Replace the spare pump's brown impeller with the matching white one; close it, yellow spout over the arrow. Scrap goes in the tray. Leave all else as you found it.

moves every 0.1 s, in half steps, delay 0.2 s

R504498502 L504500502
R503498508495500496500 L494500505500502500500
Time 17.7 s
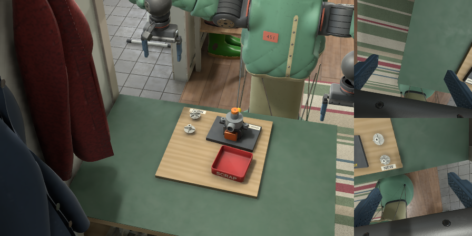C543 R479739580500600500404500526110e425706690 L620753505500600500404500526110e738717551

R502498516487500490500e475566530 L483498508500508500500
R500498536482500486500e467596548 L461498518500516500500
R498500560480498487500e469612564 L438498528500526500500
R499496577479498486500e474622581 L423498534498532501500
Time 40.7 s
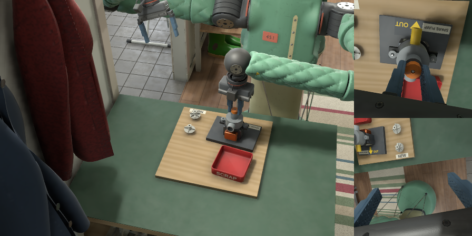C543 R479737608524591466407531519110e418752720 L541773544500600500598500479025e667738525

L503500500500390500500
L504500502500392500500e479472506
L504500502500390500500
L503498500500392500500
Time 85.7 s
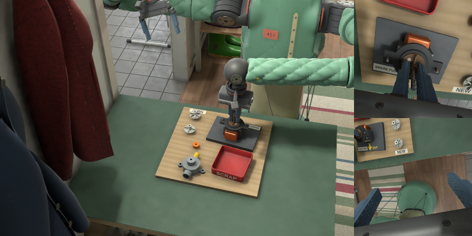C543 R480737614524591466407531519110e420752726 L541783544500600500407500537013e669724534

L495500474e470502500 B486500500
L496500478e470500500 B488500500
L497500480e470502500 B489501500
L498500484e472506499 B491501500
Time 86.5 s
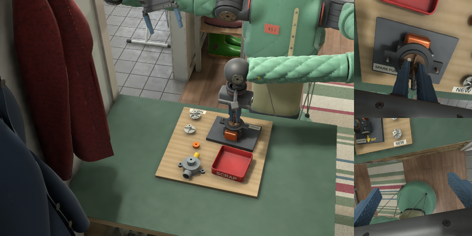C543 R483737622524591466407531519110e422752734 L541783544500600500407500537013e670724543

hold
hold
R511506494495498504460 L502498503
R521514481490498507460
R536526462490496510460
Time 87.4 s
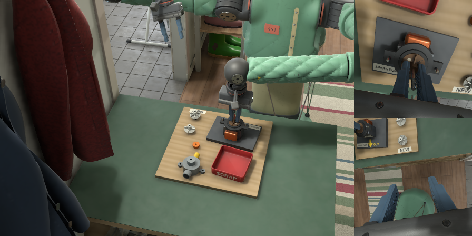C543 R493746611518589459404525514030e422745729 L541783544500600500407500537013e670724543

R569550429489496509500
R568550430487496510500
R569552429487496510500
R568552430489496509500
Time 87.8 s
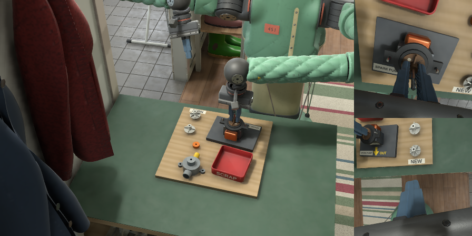C543 R507757596513587452402519509000e422732715 L541783544500600500407500537013e670724543

R569552429489496509500e511456416
R569550429489498509500e516456409
R566548432489498509500e518470405
R558546438489496509500e517480417
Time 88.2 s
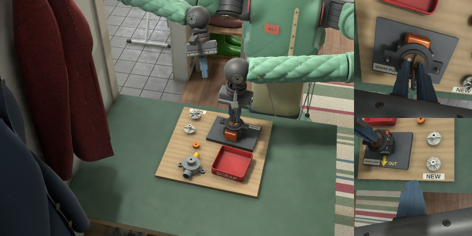C543 R521769581508584446401513505000e426718693 L541783544500600500407500537013e670724543

R547542446489496509500
R534538456487496510500
R525536463487496510500
R516538465489496509500
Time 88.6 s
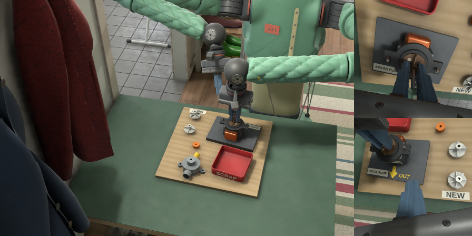C543 R531779567504579439400506501000e431713674 L541783544500600500407500537013e670724543

R510540467490498507500
R504542469492498506500e499526476
R504542469494498505500e499524478
R504540472e497526482
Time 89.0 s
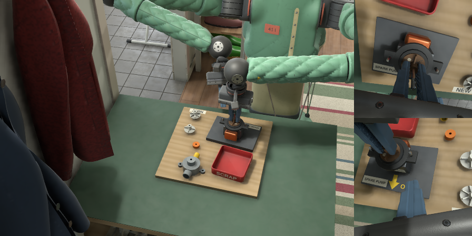C543 R533787561501576435400501499000e433715664 L541783544500600500407500537013e670724543

R503538475
R503530485
R502520493
R502516499
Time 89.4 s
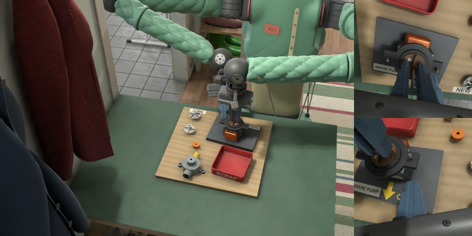C543 R533796555501575434400500499000e435718658 L541783544500600500407500537013e670724543

R503516500
R503518500
R503518500
R503520500
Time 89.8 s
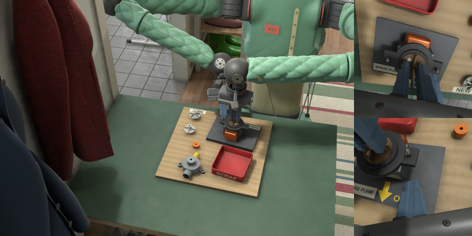C543 R533799555501575433400500499000e434720657 L541783544500600500407500537013e670724543

R501526502
hold
hold
L503492500
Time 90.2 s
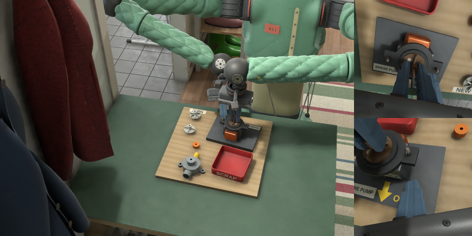C543 R533799555501573432400500499000e434721657 L541783544500600499407500537013e669724543

L503484500
R503528500 L503476500
R503528500506500501500 L502466499
L502454499
L503448500
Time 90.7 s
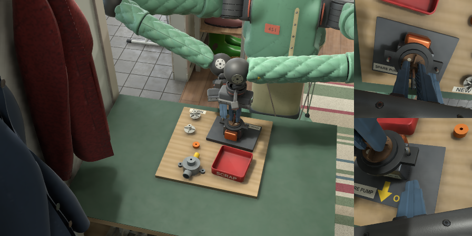C543 R533799555501573431400500499000e434721657 L541782544500600500407500537013e669724543

L501434502
L501434502
L503442500e478478507
L503454500e478480507
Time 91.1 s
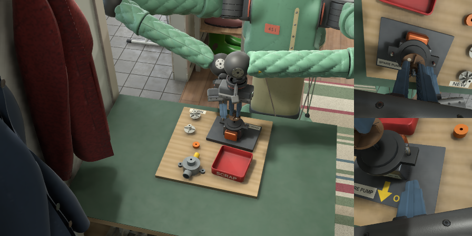C543 R533799555501573431400500499000e434721657 L541772544500600500407500537013e670720544

Le476488505
L503492500
hold
L503498500
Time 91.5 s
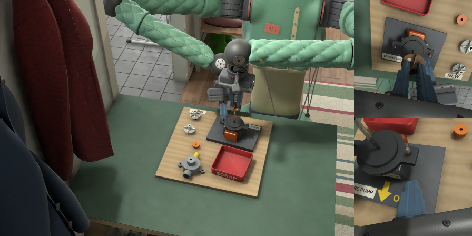C543 R533799555501573431400500499000e434722657 L541765544500600500407500537013e669716545

hold
hold
R503522500e497506502 L500500487
R503518500 L497500470
R503514500 L493500442
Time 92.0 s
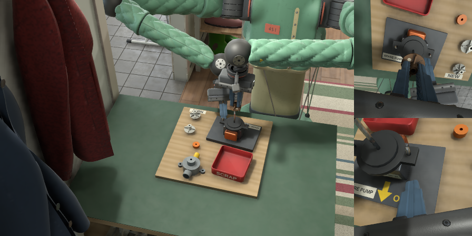C543 R533799555501573431400500499000e434721657 L541765544500600500407500537013e669716545

R503508500 L492504418e463512498
R503504500 L491506403
R503498500 L490508399
R503488500 L489526407
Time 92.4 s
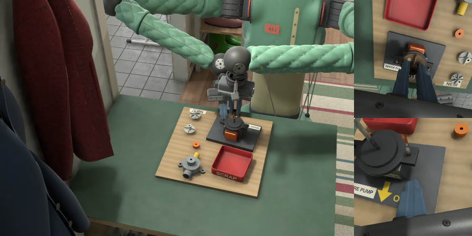C543 R533799555501574433400500499000e434720657 L539766529500600500407500537013e666718545

R504476505 L491544423e451532495
R503458518 L497566447e460540493
R502444532 L500578467e464544492
R498432547 L501580484e470546493
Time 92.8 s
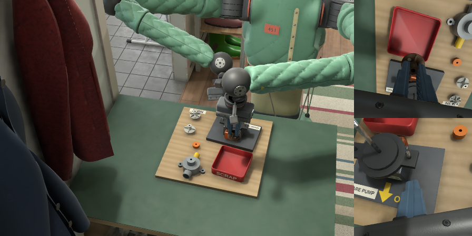C543 R533796556501574433400500499000e434717659 L537773510500600500407500537013e661725543

R490426556 L502568496e472540494
R464434558 L501548502e475530497
R440448556 L501530502
R422466553e456564640 L501512502
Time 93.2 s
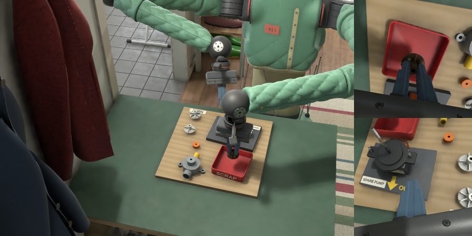C543 R529779567501574433400500499000e430714675 L537789507500600500407500537013e660732541

R413474547e462576640
R407476546
R407478546
R410478547
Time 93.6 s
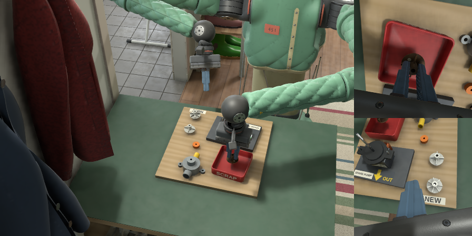C543 R512773577501574433400500498000e423728703 L536791507500600500407500537013e661733541

R410478547
R410478547
R415478543
R428482535
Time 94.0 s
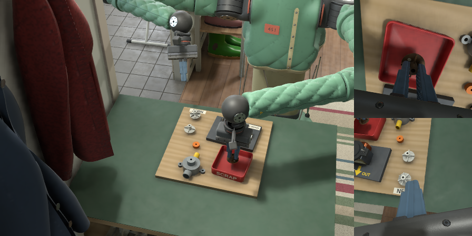C543 R492768587501574433400500498000e421748726 L537791507500600500407500537013e661733541

R442486530
R463490521
R479494511
R491496505
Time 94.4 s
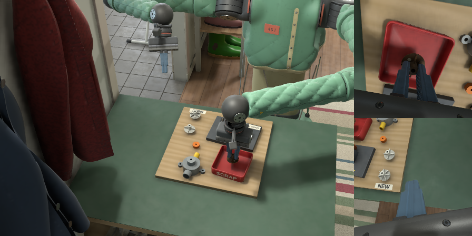C543 R477765594501574433400500498000e423759737 L537791507500600500407500537013e661733541

hold
R504498502
hold
hold
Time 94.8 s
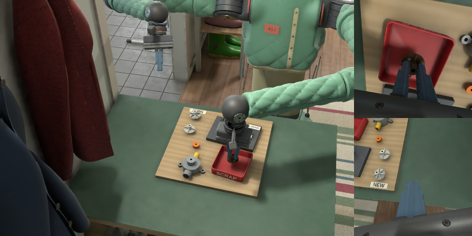C543 R475764595501574433400500499000e423760738 L536791507500600500407500537013e661733541

hold
L501508502
L501518502
L501528502
L503532500
L504528502
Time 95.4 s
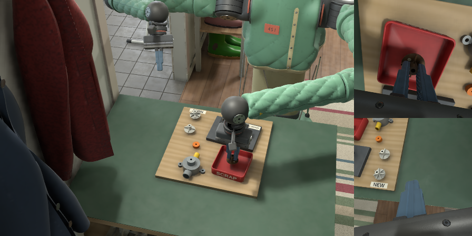C543 R475764595501574433400500499000e423760738 L536794507500600500407500537013e660735541

L504520502
L501512502
L501510502
hold
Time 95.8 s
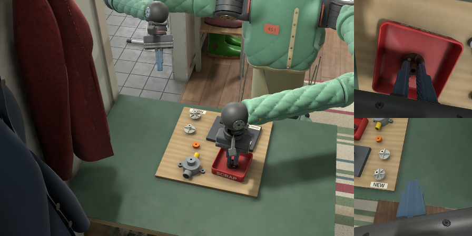C543 R475764595501574433400500499000e423760738 L536799507500600500407500537013e661738540

hold
L503502500500500500514
hold
hold
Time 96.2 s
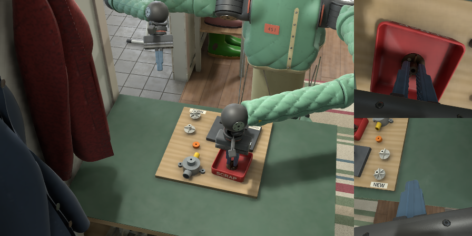C543 R475764595501574433400500499000e423760738 L536800507500600500407500537013e660738540

hold
L504500502
L504490502
L503474500e474486505
L501446502e473472508
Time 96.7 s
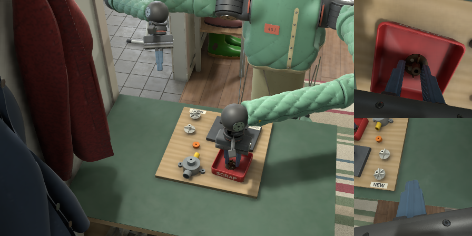C543 R475764595501574433400500499000e423760738 L536800507500600500407500537027e661738540

L501424504e475466510
L499410508e470464510
L492410516e461462512
L471432540e448466515
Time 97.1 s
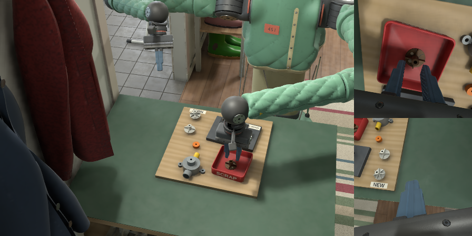C543 R475764595501574433400500499000e423760738 L536788508500600500407500537027e660730542

L452460565
L440482579
L437496582
L438500583e419496517
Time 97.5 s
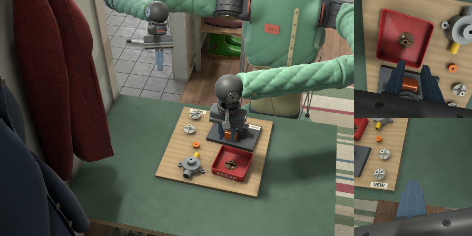C543 R475764595501574433400500499000e423760738 L528775518500600500407500537027e653724544

L439500585e419494519
L439498585e416496522
L440498579e417498523
L446504571
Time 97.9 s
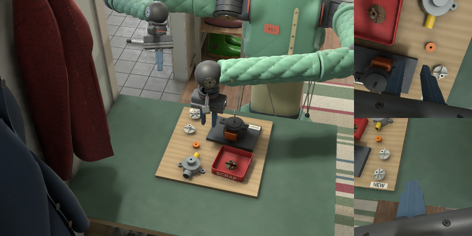C543 R475764595501574433400500499000e423760738 L514775536500600500407500537027e641722547

L455514563
L470534543
L485550524
L496556508e467534503
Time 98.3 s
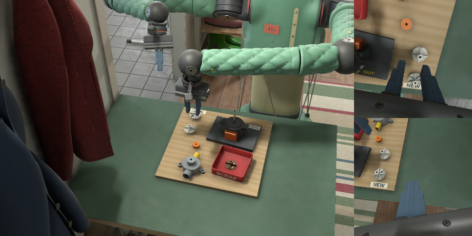C543 R475764595501574433400500499000e423760738 L502777550500600500407500537027e631723550

L500554503e470532503
L501540502e472526504
L502526503
L504510502
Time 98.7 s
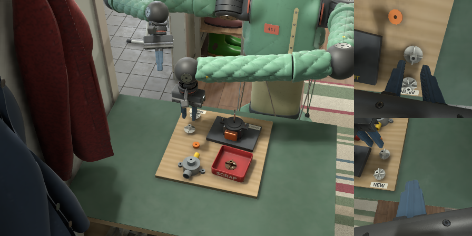C543 R475764595501574433400500499000e423760738 L501789552500600500407500537027e629728549

hold
L503500500
hold
hold
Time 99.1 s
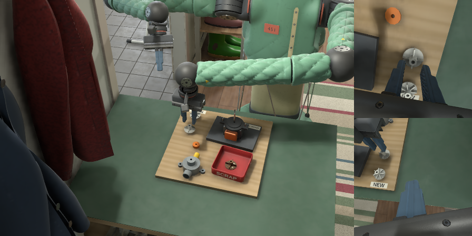C543 R475764595501574433400500499000e423760738 L501791552500600500407500537027e629729549

L503506500
L503514500
L502524499
L502528499
L503524500
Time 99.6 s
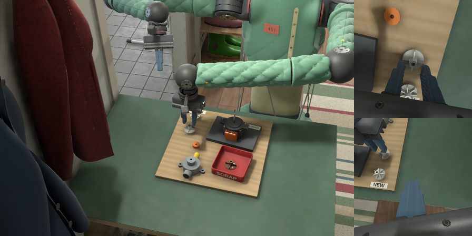C543 R475764595501574433400500499000e423760738 L501795552500600500407500537027e629731548

L501514502
L501506502
hold
L504500502498500501481
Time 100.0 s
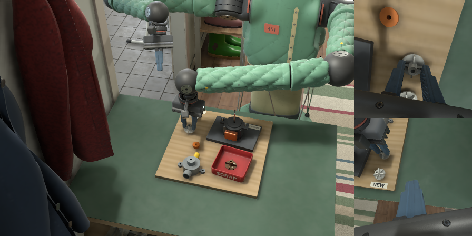C543 R475764595501574433400500499000e423760738 L501798551500600500407500537027e629733548

hold
hold
hold
hold
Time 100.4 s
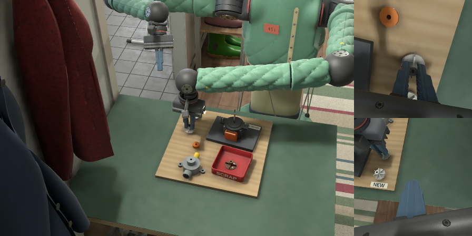C543 R475764595501574433400500499000e423760738 L501798552500600499407500537013e629733548

hold
L503488500
L503474500
L501456502e477484513
L501440502e474476515
L504420502e475468517
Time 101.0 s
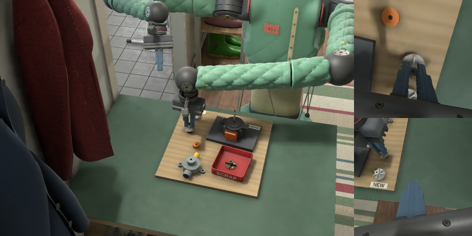C543 R475764595501574433400500499000e423760738 L501792552500600499407500537013e630730548

L508408501e476462518
L519400498e489458516
L536406495e503462510
L564424488e530470500
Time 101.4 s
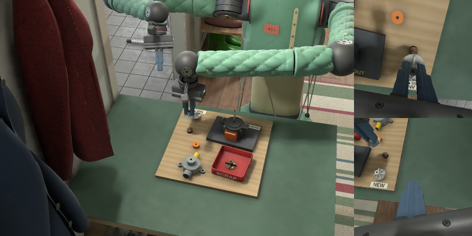C543 R475764595501574433400500499000e423760738 L502775551500600499407500537013e631721550

L587450486e554482491
L602474482e567492486
L607492481502500499500e570502486
L598498483e564506488
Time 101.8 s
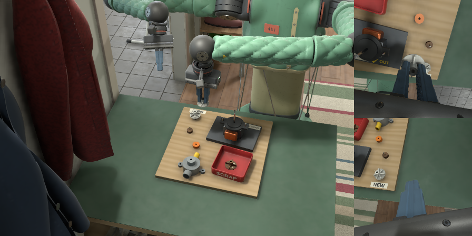C543 R475764595501574433400500499000e423760738 L519763548499600499407500537013e649715548

L589502484e555510490
L569506488e538508494
L551512491e519510495
L528516496e498510497
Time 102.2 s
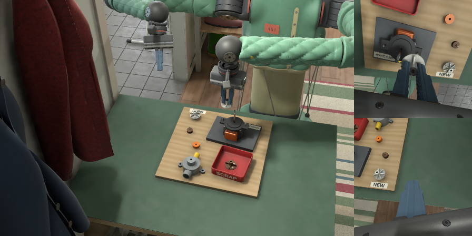C543 R475764595501574433400500499000e423760738 L538764545500600499407500537013e666716545

L513518500
L506514501
hold
hold
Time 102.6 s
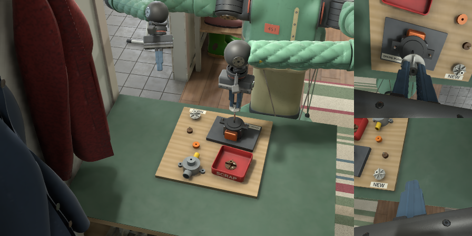C543 R474764595501574433400500499000e423760738 L541767544500600500407500537013e670717545

hold
hold
hold
L501498502
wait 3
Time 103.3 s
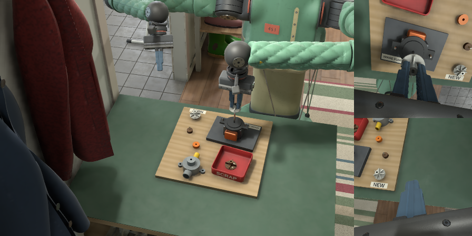C543 R475764595501574433400500499000e423760738 L541767544500600500407500537013e670717545

L503502500
L502504499500504500500
L502508499
L501508502
L501510502
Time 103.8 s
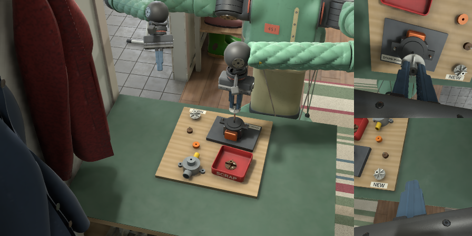C543 R475764595501574433400500499000e423760738 L541768544500600500408500539013e670718545

L501510502
L503512500
L503510500
L501508502
